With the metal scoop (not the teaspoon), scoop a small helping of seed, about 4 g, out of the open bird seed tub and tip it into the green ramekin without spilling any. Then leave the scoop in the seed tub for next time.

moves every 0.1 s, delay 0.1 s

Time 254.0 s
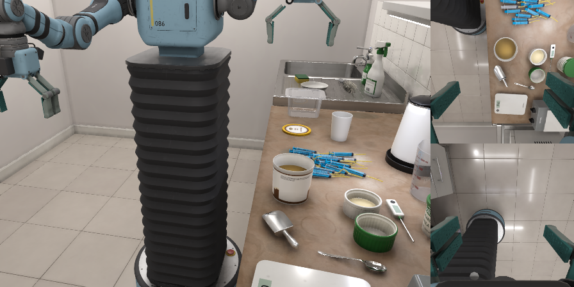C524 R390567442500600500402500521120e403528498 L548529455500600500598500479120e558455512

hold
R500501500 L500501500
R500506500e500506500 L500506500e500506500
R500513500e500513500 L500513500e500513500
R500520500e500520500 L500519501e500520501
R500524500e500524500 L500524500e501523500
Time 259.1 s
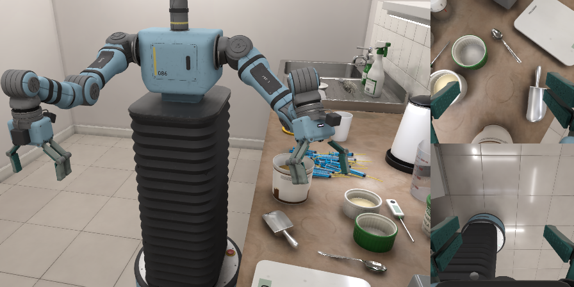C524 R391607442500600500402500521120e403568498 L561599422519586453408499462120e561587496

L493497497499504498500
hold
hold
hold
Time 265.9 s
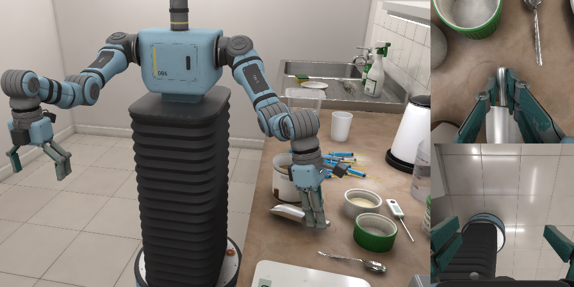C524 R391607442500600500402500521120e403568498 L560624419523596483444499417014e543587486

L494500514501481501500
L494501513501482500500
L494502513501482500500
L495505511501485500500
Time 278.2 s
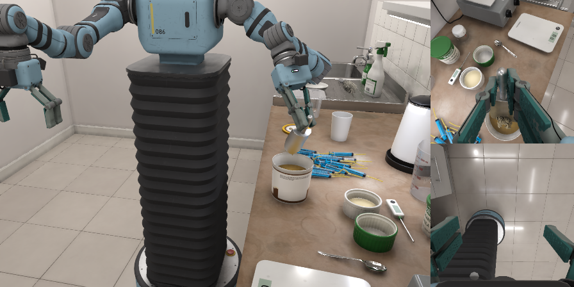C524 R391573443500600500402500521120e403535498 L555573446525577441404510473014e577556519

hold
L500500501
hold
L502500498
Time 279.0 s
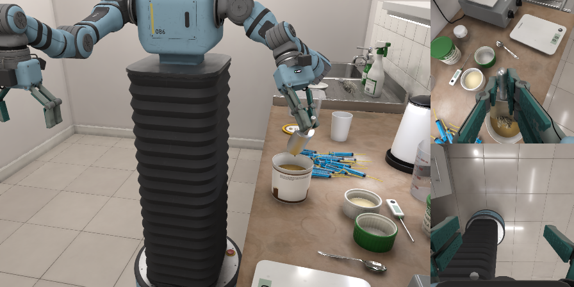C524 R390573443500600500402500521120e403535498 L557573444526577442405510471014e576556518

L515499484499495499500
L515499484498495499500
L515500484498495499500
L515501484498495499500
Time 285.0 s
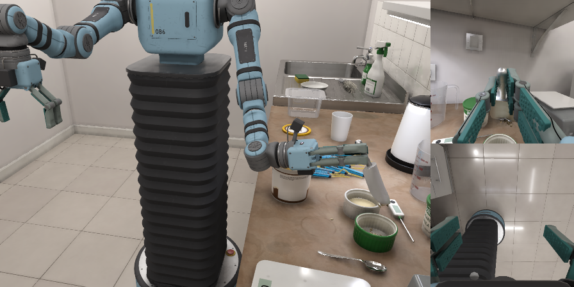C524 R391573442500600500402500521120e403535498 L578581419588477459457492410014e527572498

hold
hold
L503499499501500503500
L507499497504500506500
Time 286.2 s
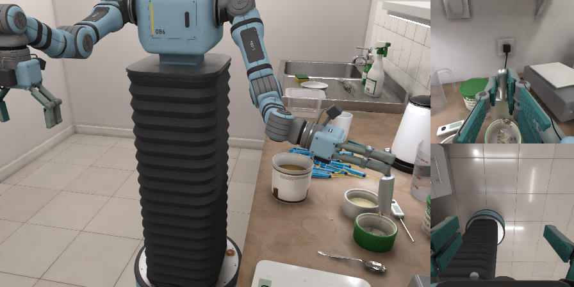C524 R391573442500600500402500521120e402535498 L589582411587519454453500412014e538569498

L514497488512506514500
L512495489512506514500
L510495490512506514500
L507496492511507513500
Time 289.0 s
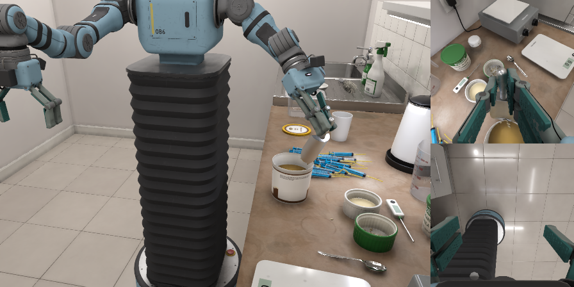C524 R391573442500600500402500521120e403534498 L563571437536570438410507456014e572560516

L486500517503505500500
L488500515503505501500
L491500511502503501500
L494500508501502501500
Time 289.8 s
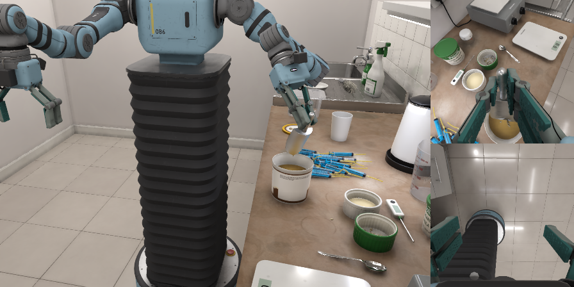C524 R391573442500600500402500521120e403535498 L555571446530572438406509466014e575558520

L500500500
L500502501499500500500
L499507504496501499500
L498515508492502498500
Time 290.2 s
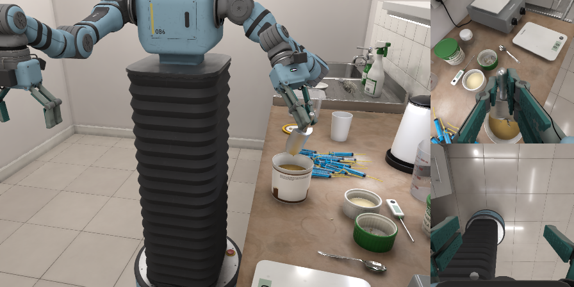C524 R390573442500600500402500521120e403535498 L555572446530572437406509466014e575558520

L496524513487504498500
L495531516484506498500
L495535518482507498500
L496534517483507498500
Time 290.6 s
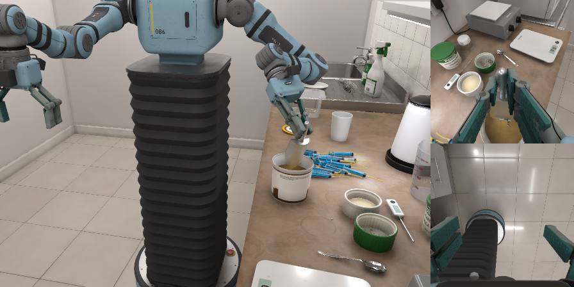C524 R391573442500600500402500521120e402534498 L554583451528557422405506470014e578562542

L497531514485506498500
L498527509487504498500
L499522503490503499500
L500516501492501500500
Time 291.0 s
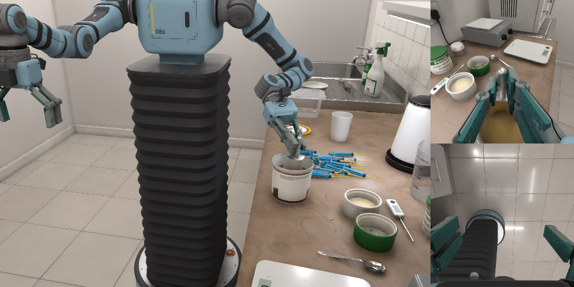C524 R391573443500600500402500521120e402535498 L553593456524540411403503476014e572567557

L500511505493500500500
L499507511494500500500
L498504516
L499501517
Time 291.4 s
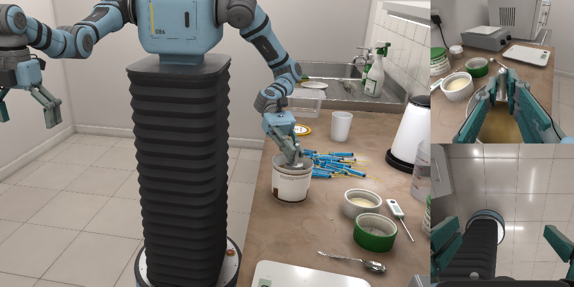C524 R391573442500600500402500521120e403535498 L553599458523530407403501476014e566571565

L499500516
L500499510502500500500
L500497502508500500500
L501496495514499501500
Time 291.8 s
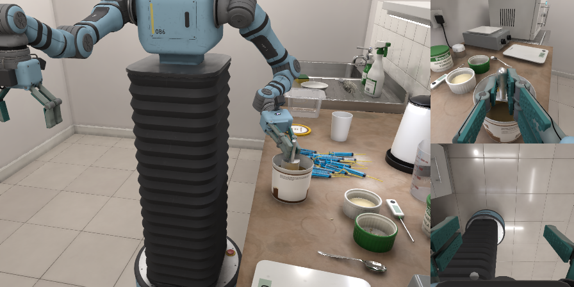C524 R391573443500600500402500521120e403535498 L552599464522530407403501477014e567568570

L501496490517499501500
L501496488518500501500
L500496487519501501500
L500493489517501501500
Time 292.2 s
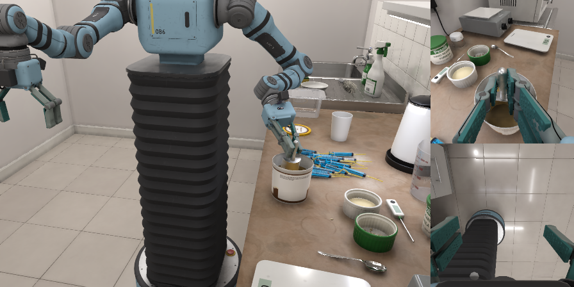C524 R391573442500600500402500521120e403535498 L553597460522553418403505477014e578562553

L500488490512500501500
L500483491507499501500
L501477491503498501500
L502472490503496500500
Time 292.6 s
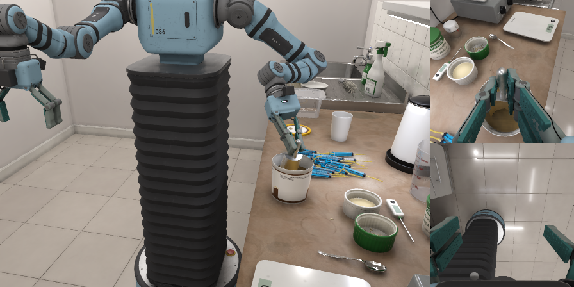C524 R391573442500600500402500521120e403535498 L553593457522565427403508478014e581558543

L502469487504495500500
L502468485506495501500
L502470483508497501500
L502476485509499501500
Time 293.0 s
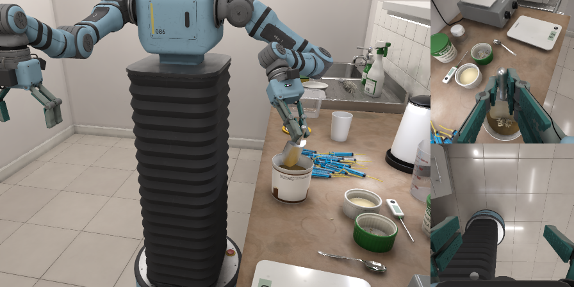C524 R391573443500600500402500521120e403535498 L554581452525570433404508473014e582555530

L501483489507500501500
L501489494
L500495498500500500500
hold
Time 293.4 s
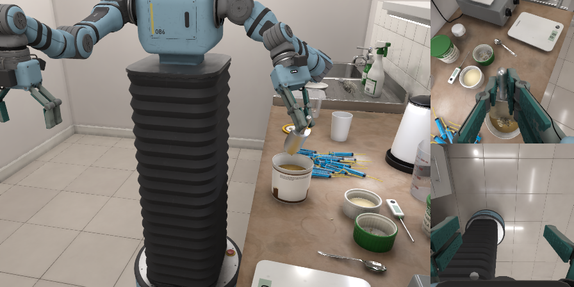C524 R390573442500600500402500521120e403535498 L554573447524577441404510473014e578555520

L500500501500500500500
hold
hold
L502500497500499500500
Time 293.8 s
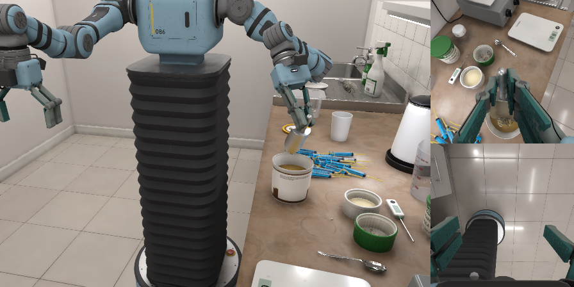C524 R391573443500600500402500521120e403535498 L554573447524577441404510473014e578555520

L505499495
L508499492500497500500
L510499489499496499500
L512499487499496499500
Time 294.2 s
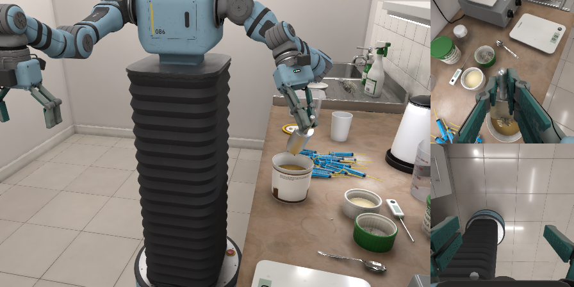C524 R390573442500600500402500521120e403535498 L556573445525577442405510471014e577555519

L512499487499496499500
L512499487499496500500
L513499487499496500500
L513499487499496499500
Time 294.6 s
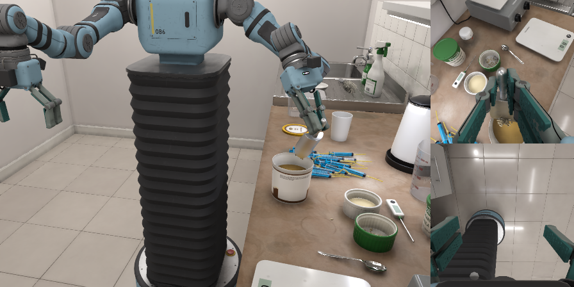C524 R391573442500600500402500521120e403535498 L561572439529577443407510466014e575557516

L512500488498496499500
L512501488498496499500
L512502488499496499500
L511503487499496499500
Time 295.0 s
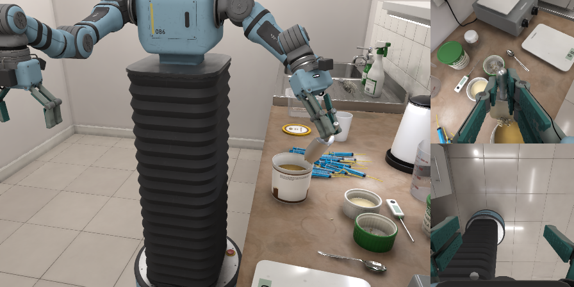C524 R391573442500600500402500521120e403535498 L567573433533576444409510460014e571558512

L511504488498496499500
L511504488498496499500
L511504488498497499500
L512503488498497499500
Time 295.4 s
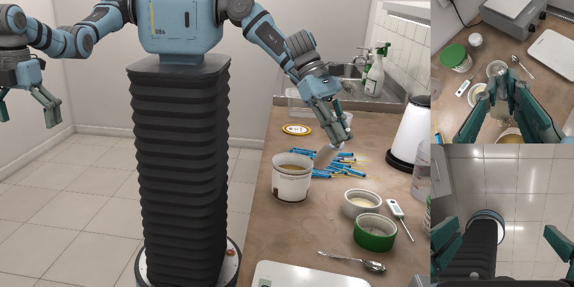C524 R391573442500600500402500521120e403535498 L572575428537575445411510455014e568559510

L511504489498496499500
L511504489499496499500
L511503488499497499500
L511504488498497499500
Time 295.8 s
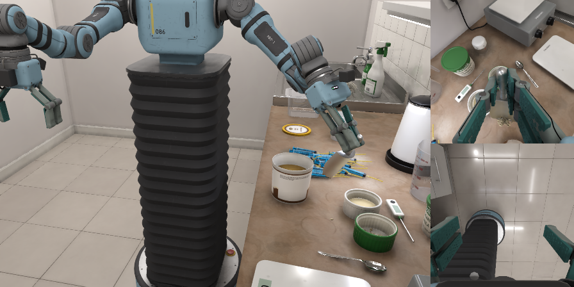C524 R391573442500600500402500521120e403535498 L576576423540574446414510451014e566560507

L511504489498496499500
L511504489498496499500
L511504489498497499500
L511504489498497499500
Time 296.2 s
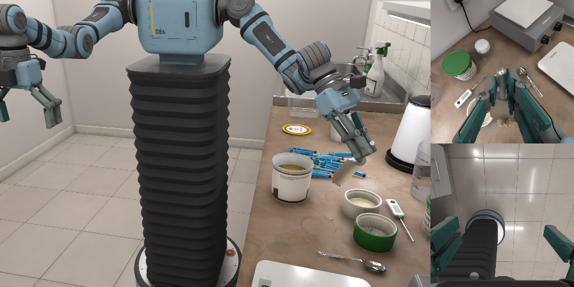C524 R391573442500600500402500521120e403535498 L582579418543573447417510446014e562560503

L511504489498497499500
L511504488498496499500
L510504489498496499500
L510504489499497499500
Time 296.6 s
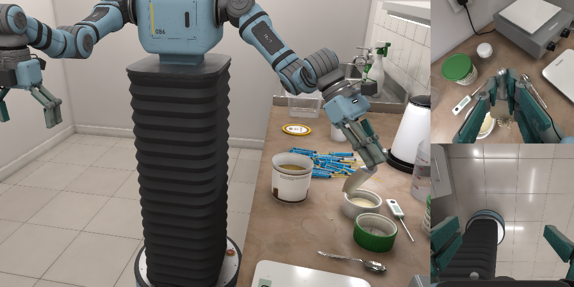C524 R391573442500600500402500521120e403535498 L586581413546572447419509442014e560559501

L510504489499497499500
L511504488498497499500
L511504489498496499500
L511504489498496499500
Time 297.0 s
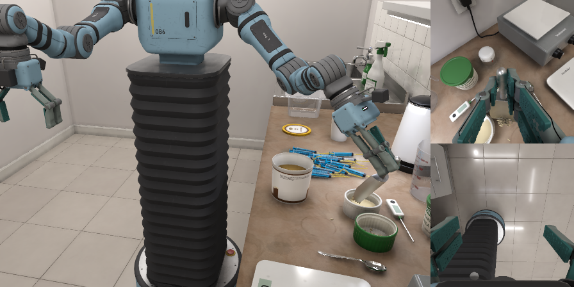C524 R391573442500600500402500521120e403535498 L590583409549570449422509438014e557557496

L510504489498497499500
L511504488498497499500
L511504488498497499500
L510504489498497499500
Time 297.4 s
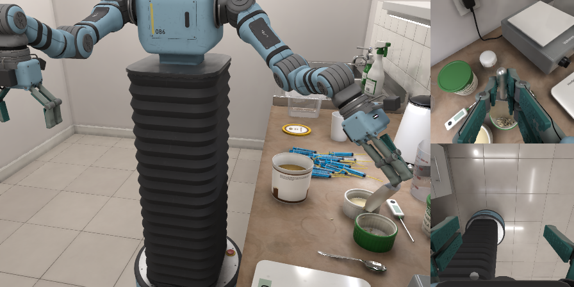C524 R391573442500600500402500521120e403535498 L595585404552569450425509434014e553553491

L509503491498497499500
L506502494499498499500
L503501496
L501500498
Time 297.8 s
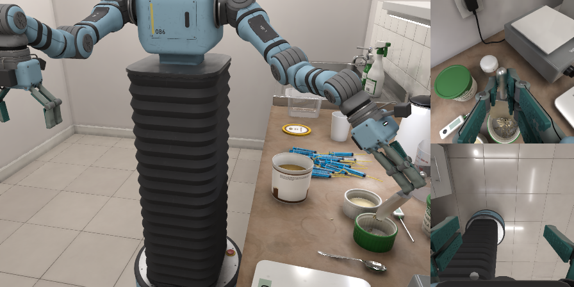C524 R391573442500600500402500521120e403535498 L599587400555568451428508431014e550547486

L500499500500499500500
L500499500
hold
hold
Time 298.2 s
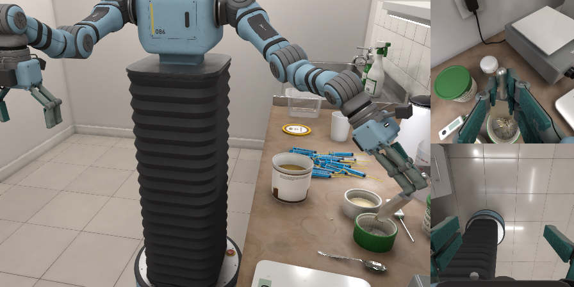C524 R391573442500600500402500521120e403535498 L599587399555568451429508430014e550546485

hold
hold
hold
L499500503498498498500
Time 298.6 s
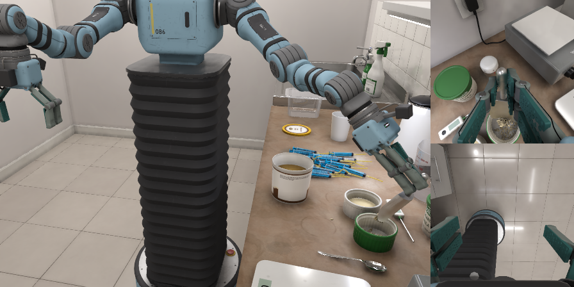C524 R391573442500600500402500521120e403535498 L599587399555568451429508430014e549546485

L498501506495496496500
L496502510492493493500
L494503513490491491500
L491504514489490489500
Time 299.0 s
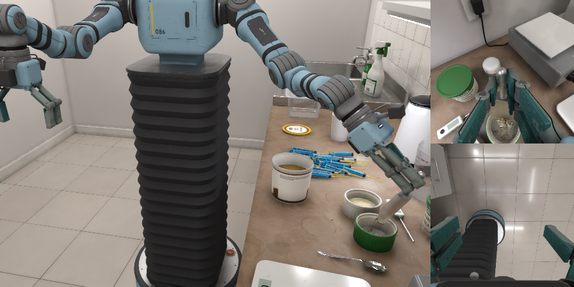C524 R391573442500600500402500521120e403535498 L598587401561561451433507426014e549553489

L490505514488490488500
L488505514487491487500
L487504513487492487500
L485504514487494486500
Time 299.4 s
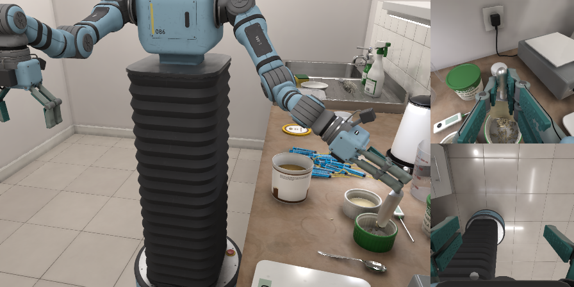C524 R391573442500600500402500521120e403535498 L594589407576542451444504417014e545564495

L485504513488496485500
L484501513488496484500
L483497512488496484500
L482491512488496484500
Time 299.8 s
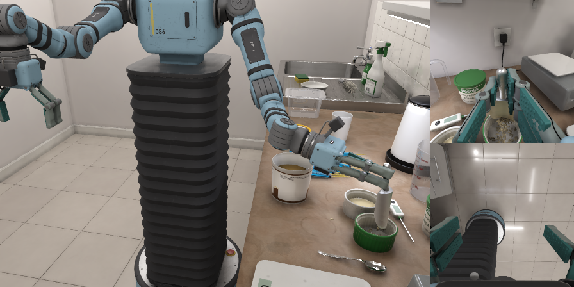C524 R391573442500600500402500521120e403535498 L588590412586517451451499413014e537571500

L482485511488496484500
L483481510489496485500
L484480509490496486500
L488484507492497489500
